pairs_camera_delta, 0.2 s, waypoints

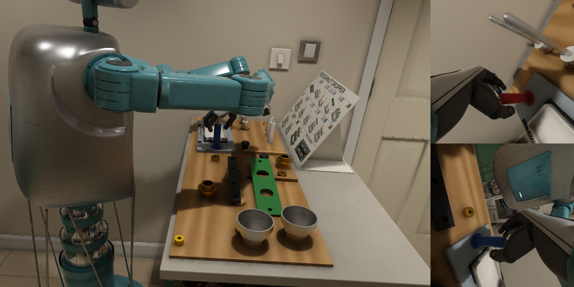R 11 -57 1185, -22 61 76, -93 9 -35, 43, tips 15 18 124, 21 76 125, 4 76 125. L 1 -163 1417, -51 79 35, 2 41 -91, 43, tips 15 -18 124, 21 -76 126, 4 -76 125. Base. Camera 532, 7 -91 -41

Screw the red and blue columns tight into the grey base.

R: position x=-1 y=+0 z=+0 grip=+1 thumb thumb_x=+0 thumb_y=+0 thumb_z=+0 index index_x=+0 index_y=+0 index_z=+0 middle middle_x=+0 middle_y=+0 middle_z=+0 | L: position x=+0 y=+0 z=+0 grip=+1 thumb thumb_x=+0 thumb_y=+0 thumb_z=+0 index index_x=+0 index_y=+0 index_z=+0 middle middle_x=+0 middle_y=+0 middle_z=+0 | base forward=+0 left=+0 turn_left=+0.0
